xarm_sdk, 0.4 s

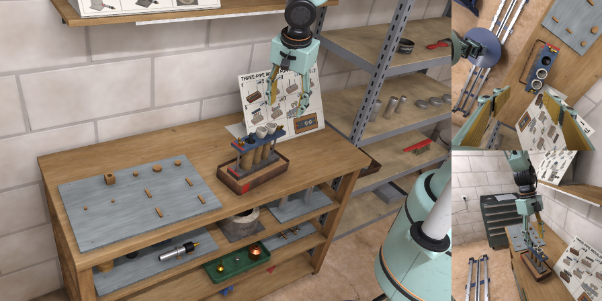R 570 186 307, 10 -19 -98, 91 42 2, 92. Camera -273 1015 947, 65 -47 -59, -51 -85 11
arm.set_servo_cartesian([569.6, 186.1, 306.7, 179.0, 12.3, 114.7])
arm.set_gripper_position(446)

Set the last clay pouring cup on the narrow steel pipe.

arm.set_servo_cartesian([550.3, 179.7, 329.5, 179.9, 12.3, 114.7])
arm.set_gripper_position(484)
